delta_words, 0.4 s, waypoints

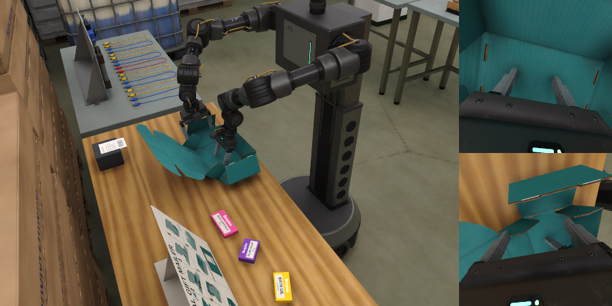R -208 1013 1451, 10 99 5, 87 -11 48, 110. L -114 1100 1350, -31 94 -17, -48 0 88, 69. Base. Camera 1117, -4 62 78, 100 7 0

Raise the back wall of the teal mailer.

R right 40 down 9 away 23 tipaway 3 tipright 4 L down 11 near 1 tipaway 0 open 1 B500500500
